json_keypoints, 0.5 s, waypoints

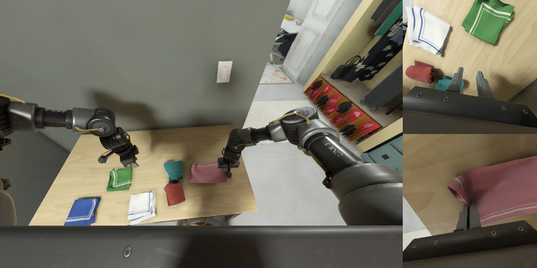R 452 -144 798, 0 3 -100, -5 100 3, 3. L 431 335 942, 1 0 -100, 90 43 1, 31. Base. Head 0 52. Camera 125 0 1567, 61 0 -79, 0 -100 0
{"right": {"points": [451.8, -147.5, 918.0, 452.8, -155.8, 797.7, 451.5, -133.1, 798.3]}, "left": {"points": [429.8, 335.1, 1061.9, 453.5, 346.4, 942.1, 407.6, 324.5, 941.7]}, "base": [0.0, 0.0, 0.000], "head": [0.000, 0.909]}

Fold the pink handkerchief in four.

{"right": {"points": [450.4, -112.5, 956.7, 451.7, -127.9, 837.0, 450.3, -102.3, 836.5]}, "left": {"points": [430.3, 335.3, 1061.8, 453.9, 346.5, 941.9, 407.9, 324.7, 941.7]}}
